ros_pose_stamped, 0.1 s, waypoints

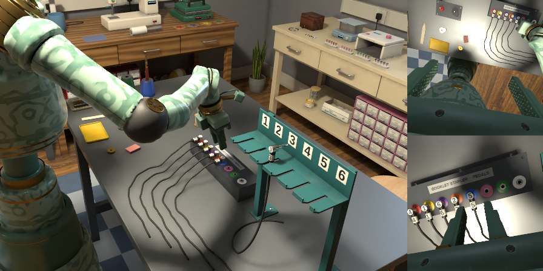R 527 -284 137, 27 1 -96, -5 -100 -2, 28. L 409 -57 574, 1 0 -100, 0 -100 0, 110. Camera -13 -1125 760, 43 74 -52, 87 -49 2
right_pose: {position: {x: 0.5270, y: -0.2839, z: 0.1374}, orientation: {x: -0.990, y: 0.026, z: -0.138, w: 0.009}}
right_gripper: {position: 0.0282}
left_pose: {position: {x: 0.4088, y: -0.0567, z: 0.5743}, orientation: {x: 1.000, y: -0.001, z: 0.004, w: 0.000}}
left_gripper: {position: 0.1100}

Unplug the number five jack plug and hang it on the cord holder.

right_pose: {position: {x: 0.5477, y: -0.2736, z: 0.1239}, orientation: {x: -0.991, y: 0.008, z: -0.132, w: 0.005}}
left_pose: {position: {x: 0.4082, y: -0.0568, z: 0.5740}, orientation: {x: 1.000, y: -0.001, z: 0.003, w: 0.001}}
